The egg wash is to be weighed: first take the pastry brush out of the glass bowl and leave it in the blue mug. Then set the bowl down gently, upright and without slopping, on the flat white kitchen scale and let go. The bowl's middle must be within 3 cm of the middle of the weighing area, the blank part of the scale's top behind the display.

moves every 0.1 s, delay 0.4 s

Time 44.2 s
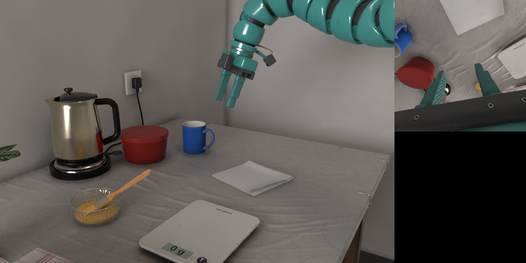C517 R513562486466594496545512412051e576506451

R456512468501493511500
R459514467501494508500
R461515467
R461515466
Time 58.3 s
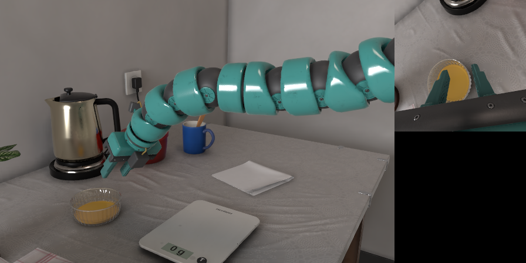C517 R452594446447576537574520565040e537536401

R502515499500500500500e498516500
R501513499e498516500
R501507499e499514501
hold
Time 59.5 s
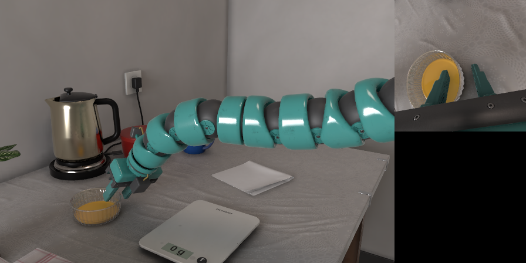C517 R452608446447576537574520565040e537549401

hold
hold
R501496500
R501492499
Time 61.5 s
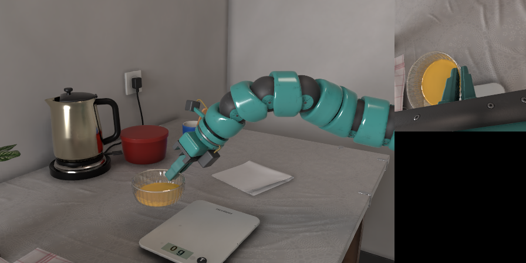C517 R491591435438576519550519585005e588554426

R513516496500495501500
R506513497500497501500
R503508498
R501503499
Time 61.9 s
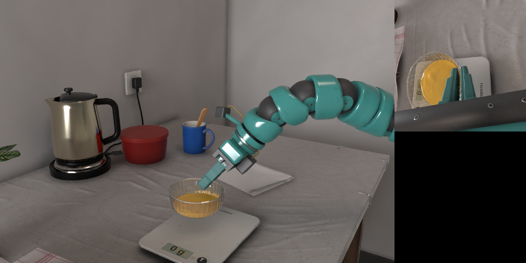C517 R506595431436577508535520591005e603555429

R501500500499500500500
R501499500
hold
hold
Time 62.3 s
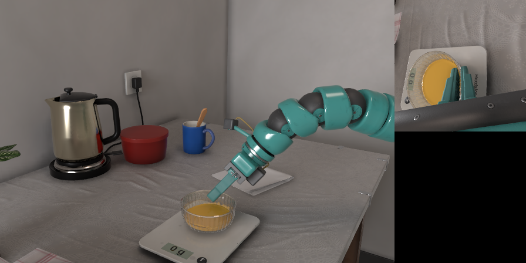C517 R508601430435576506532519593005e605557428

hold
R500498499
hold
hold
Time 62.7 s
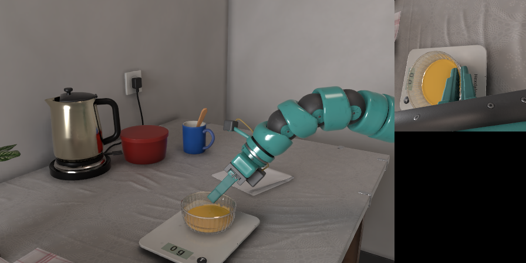C517 R508601430436576505532520593005e605557428

R501499499
hold
hold
R500499499
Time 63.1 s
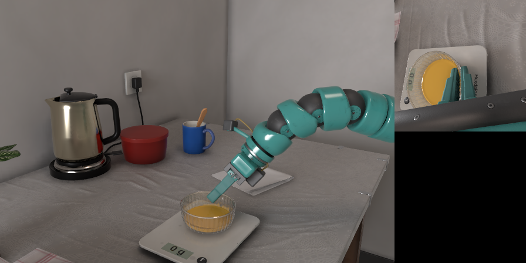C517 R508601430436576506532520593005e605557428

R500501499
R501503499
R501504499
R501504499
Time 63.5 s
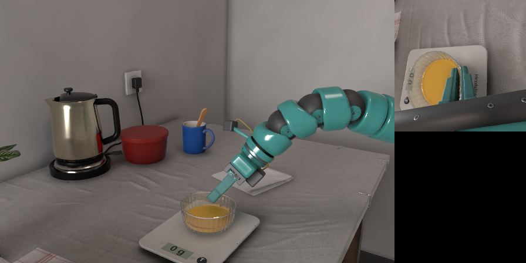C517 R508601430436576506532520593005e605557428

R501503499
R501499499
hold
hold
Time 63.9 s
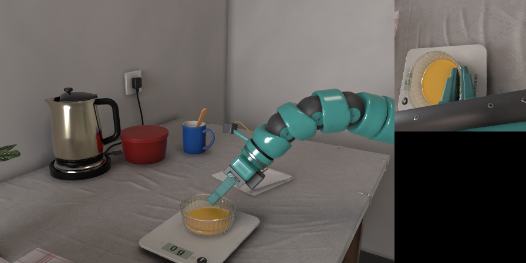C517 R508603430436576506532520593005e605558428

hold
hold
hold
R501499499500500500529
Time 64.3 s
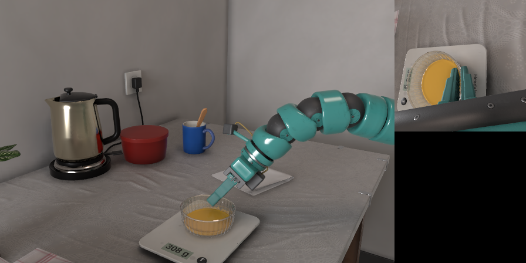C517 R508603430436576506532520593005e605558428

hold
hold
hold
R500499499
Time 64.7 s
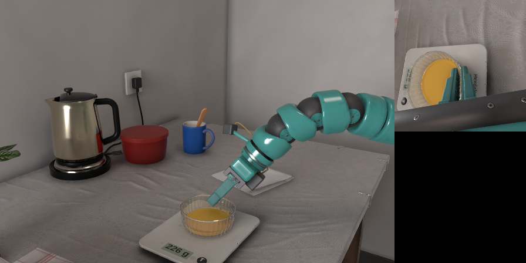C517 R508603430436576506532520593005e605558428

hold
R502498499
R506493499
R509485499
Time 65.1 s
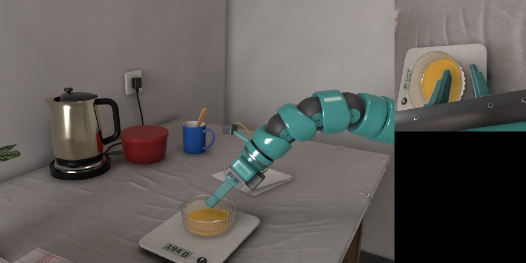C517 R508603430436576505532520593034e605558428

R510473501
R509463502
R503460504
R495462507
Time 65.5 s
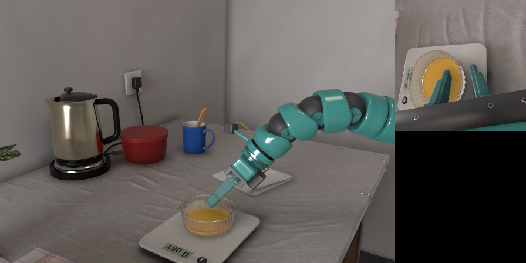C517 R509601430436576505532520593034e607556428

R490470506
R489476505
R493486503
R495490501
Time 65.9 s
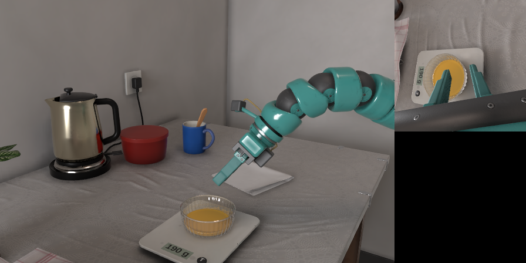C517 R512586431436576506532520593034e606549433

hold
R500497500
R501499500
hold
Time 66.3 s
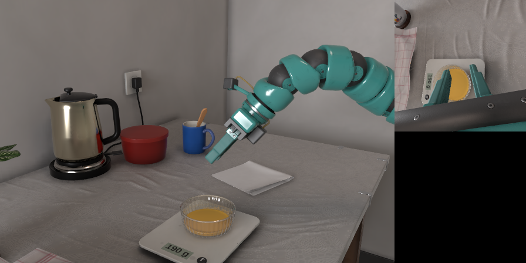C517 R508578433436577505532520593034e601545435

hold
hold
hold
hold
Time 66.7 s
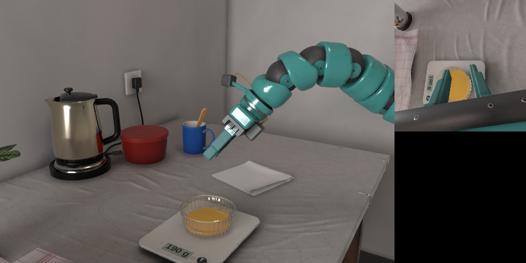C517 R507577434436576505532520593034e601545435

hold
hold
hold
hold
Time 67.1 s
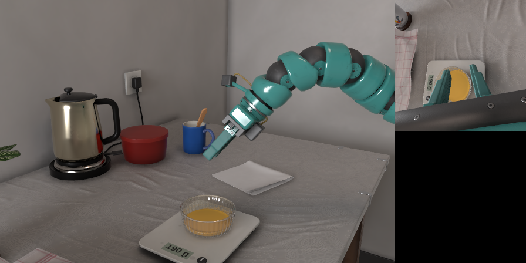C517 R507577434436576505532520593034e601545435

hold
hold
hold
hold
